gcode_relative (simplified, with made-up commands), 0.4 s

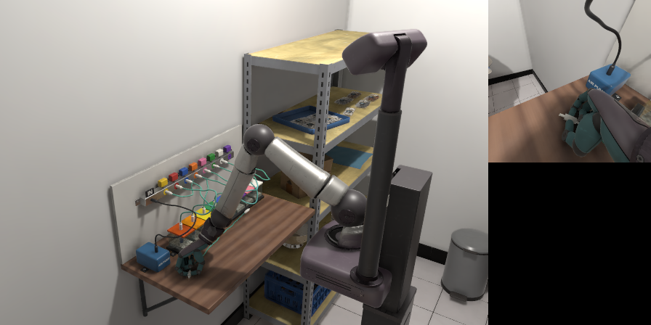R 527 232 855, -27 37 -89, 82 58 -1, 0, tips 17 36 104, 19 56 106, 7 44 63, -10 41 57, -22 41 51. Base. Camera -328 1153 1854, 51 -76 -41, -83 -56 0

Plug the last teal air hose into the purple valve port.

G91 G1 X-38.8 Y-10.0 Z33.0 A-6.8 B2.0 C-12.3 S0.0
M100 (thumb) -1.3 -6.7 3.4
M100 (index) -2.0 6.6 4.2
M100 (middle) 0.0 1.0 -0.6
M100 (ring) 0.4 1.8 -0.6
M100 (little) -0.5 1.2 -0.8
